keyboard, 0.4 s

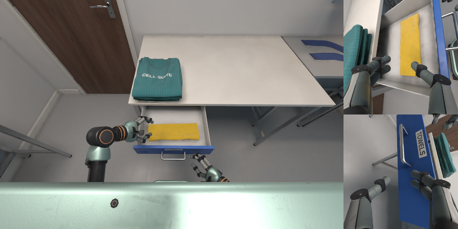R 116 697 154, -61 42 67, 0 -85 53, 44, tips 0 -31 146, 12 30 147, -12 30 147. L -110 579 284, 56 68 47, -1 57 -82, 44, tips 0 31 146, 12 -29 147, -12 -30 147. Base. Head 0 58. Camera 1409, 0 85 53, 100 0 0

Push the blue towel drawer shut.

R> w13 L> x1
